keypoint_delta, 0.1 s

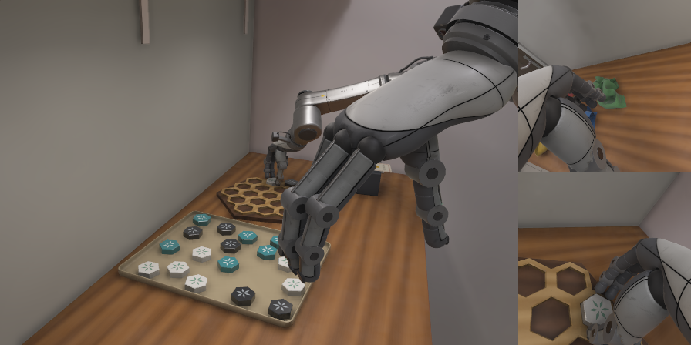R 64 478 1217, -14 99 0, -34 -4 94, 40, tips 13 19 134, 26 74 136, 7 75 135, -11 45 62. L 92 163 293, 0 100 0, 95 0 32, 104, tips 9 10 133, 25 -112 135, 6 -113 135, -11 -113 131. Base. Camera 514, 2 36 93, 100 -4 0

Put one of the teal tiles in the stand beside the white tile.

R500498500503501492498500506t500497500i500506500m500504500r500499504 L500500500500500500500500500 B500500500
